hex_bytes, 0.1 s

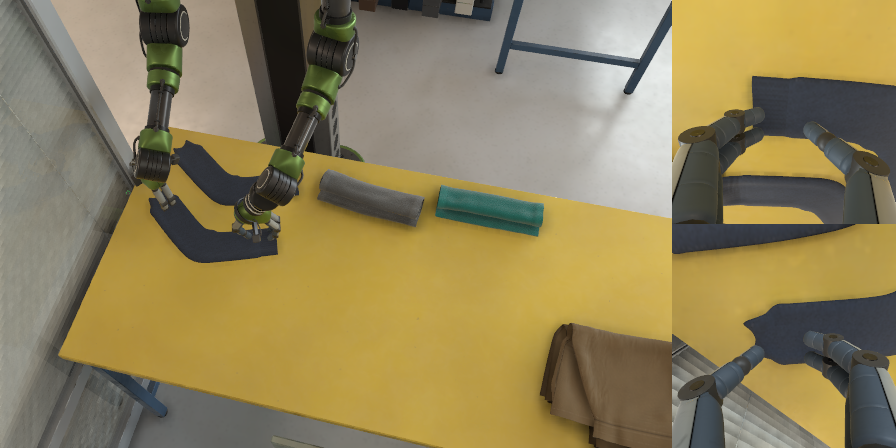R -521 1478 888, -1 100 -2, 65 -1 -76, 40, tips 0 -29 145, 12 28 147, -12 28 146. L -248 1478 770, 0 100 1, -100 0 -9, 40, tips 0 29 145, 12 -28 146, -12 -28 146. Base. Camera 2328, -3 88 47, 100 3 0

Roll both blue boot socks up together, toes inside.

80A806849801811800AE08008008008008008008008008008087F8850800800800ADF800800800800800800800800800800800800
